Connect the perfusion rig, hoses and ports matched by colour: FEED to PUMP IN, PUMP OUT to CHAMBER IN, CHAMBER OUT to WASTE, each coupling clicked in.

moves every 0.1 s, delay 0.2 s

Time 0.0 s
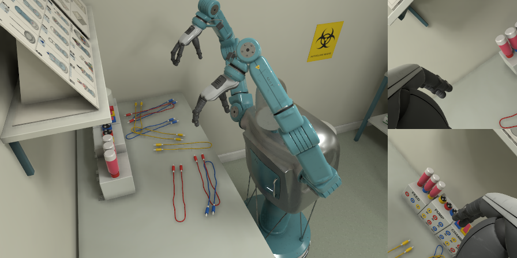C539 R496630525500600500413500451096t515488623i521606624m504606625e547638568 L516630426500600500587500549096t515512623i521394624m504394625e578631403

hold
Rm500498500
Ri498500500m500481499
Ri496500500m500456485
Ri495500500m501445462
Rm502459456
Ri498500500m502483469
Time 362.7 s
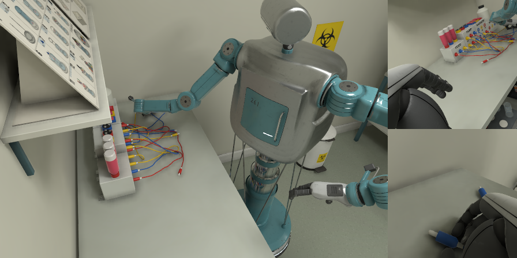C539 R435744584466585541577500564011t518529606i518566607m506543574e497683527 L594681386491592537598515487096t515512623i521394624m504394625e683624394

Rt500502500i501495500
hold
Ri500501500
R500500500t500503499i500496498m500500499
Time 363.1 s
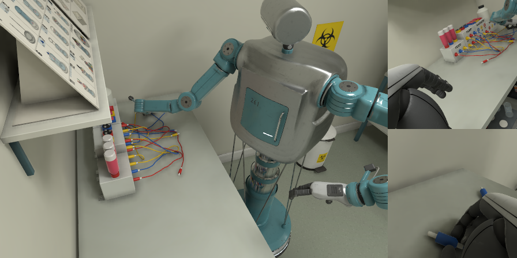C539 R435744584466585540576500565004t518533606i518559608m506543574e497683526 L594681386491592537598515487096t515512623i521394624m504394625e683624394

R499495500t500507497i501492496m500500497
R500488500t501509496i502490496
R500482500t500505498i501494498m500500497
R500481500t501504498i501496498m500500497
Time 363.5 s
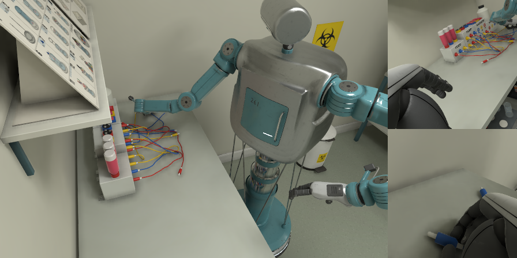C539 R434743584466585540576500565002t518534606i519558607m506543572e498684525 L594681386491592537598515487096t515512623i521394624m504394625e683624394

R500487500m500500497
Rm500500497
Rt500504498m500500497
hold
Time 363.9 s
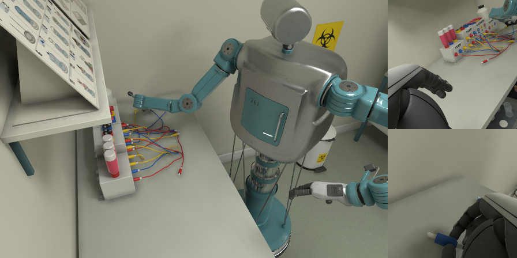C539 R435737584466585540576500565002t518534606i519558607m506544569e498684523 L594681386491592537598515487096t515512623i521394624m504394625e683624394

Rm500500497
R499498495500497500500t500506497i501493497
R499494486500493500500t500507496i501492496m500501498
R498487471500486500500t501508496i501491496m500501498
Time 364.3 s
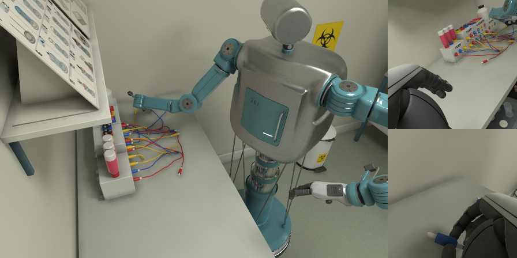C539 R435737584466585540576500565002t518534606i519558607m507544566e498684523 L594681386491592537598515487096t515512623i521394624m504394625e683624394

R496480455499478499500
R496477444499472498500t501510496i502490496m500501499
R495477439500470499500t501512494i502489494e539514480
R494485436500469499500t502514493i503487493e538518501
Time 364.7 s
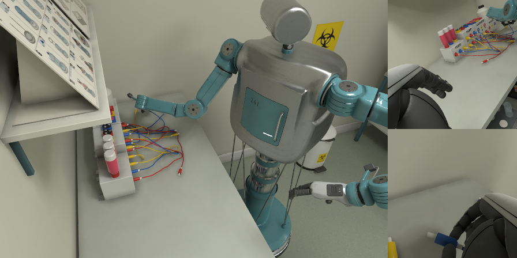C539 R433730569458586530558500581002t518534606i518557607m507545563e510689511 L594681386491592537598515487096t515512623i521394624m504394625e683624394

R494496434499468498500t502516491i503486491e533518517
R493505435499468498500t502517490i504484490e524516527
R492511439500468498500t502519489i504482488e513512535
R489516451500471498500e501507539
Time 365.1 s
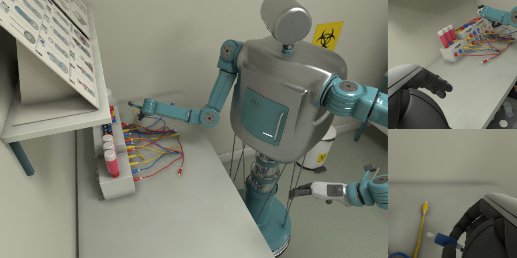C539 R431725545451586511522500597002t518534606i518557608m506545563e521694512 L594681386491592537598515487096t515512623i521394624m504394625e683624394

R484520467499476498500e491502537
R483519482499483499500e487499529
R486515492499490500500e487497518
R491509498e491497510
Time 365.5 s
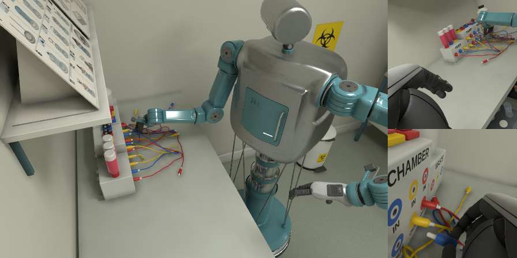C539 R426732522453588490478500598002t518534606i519557608m506545563e522697529 L594681386491592537598515487096t515512623i521394624m504394625e683624394

R496504501t502517490i503484489
R498501502500500500500t502513493i503487492m500500499
Rt501509496i502491495
hold
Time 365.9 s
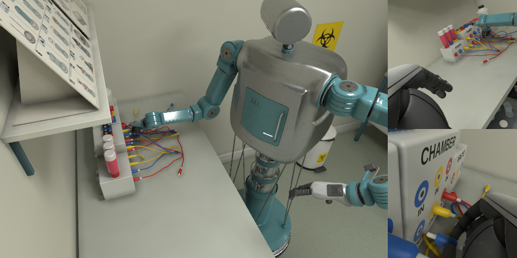C539 R423735521454588487473500596002t518534606i519557608m506545563e519696531 L594681386491592537598515487096t515512623i521394624m504394625e683624394

Ri502492495
Rm500500501
hold
R498499499500500499500
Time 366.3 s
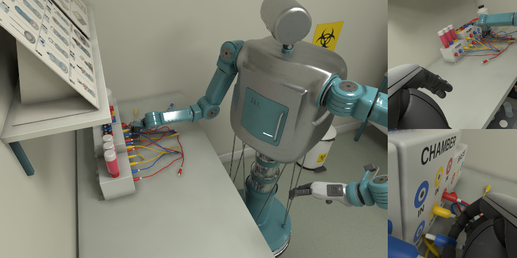C539 R422735521454588487473500596002t517534607i520557608m507545562e519696531 L594681386491592537598515487096t515512623i521394624m504394625e683624394

R494498497501501498500e489496499
R492498496501501498500e487495498
R493499497e490496498
R495500498
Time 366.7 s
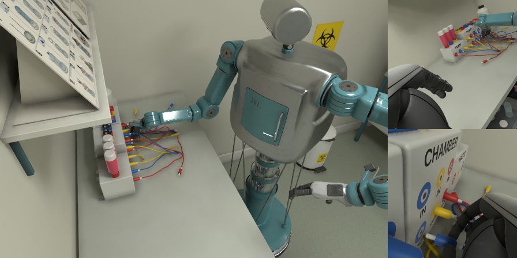C539 R421735520455589488473500596002t517534607i520557608m506545563e516695531 L594681386491592537598515487096t515512623i521394624m504394625e683624394

R494499498
R495499498t502510494i501490494
R497499498500500500500t503512493i501488493
Rt503514492i501486492
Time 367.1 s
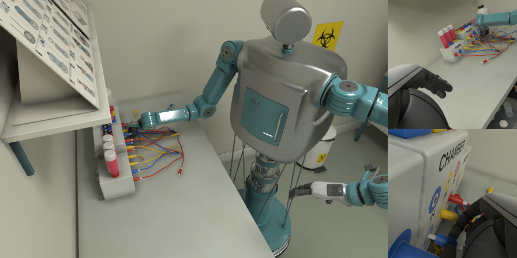C539 R419735520456589488474500597002t517534606i520557608m506545563e514694530 L595681386491592537598515487096t515512623i521394624m504394625e683624394

Rt503516491i501485490
Rt503518490i501483489
Rt505524485i504478484
R498500498t506528480i506475480
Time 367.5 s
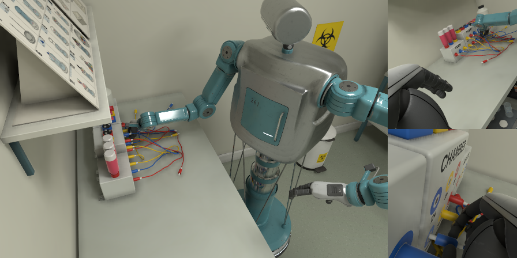C539 R419735520456589488474500597002t517534606i520557608m506545563e514694530 L595681386491592537598515487096t515512623i521394624m504394625e683624394

Rt506528479i506475479
R495499497t506529479i507474479
R493498497
R494498497i507473478
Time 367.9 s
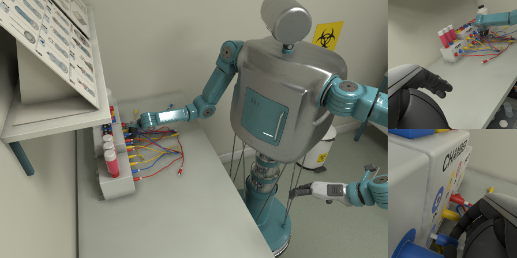C539 R419735519456589488474500597001t517535606i518557608m506545563e514694529 L595681386491592537598515487096t515512623i521394624m504394625e683624394

hold
hold
R494498497
R491498496
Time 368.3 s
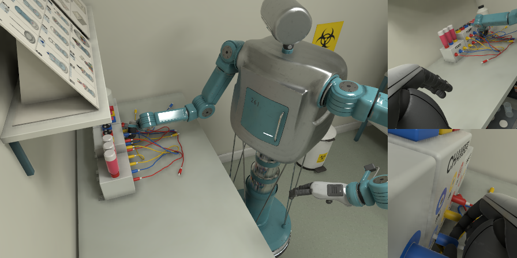C539 R418735519456589488474500597001t516536606i518557608m506545563e513694529 L595681386491592537598515487096t515512623i521394624m504394625e683624394

R488497494
R486496493
R485496493
R485496493
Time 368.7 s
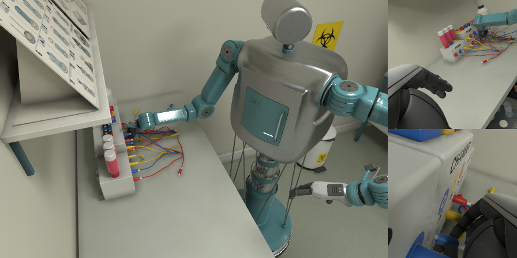C539 R417735518457590489474500597000t515536606i518558608m506545563e511693528 L595681386491592537598515487096t515512623i521394624m504394625e683624394

hold
hold
R493498497
R498499499
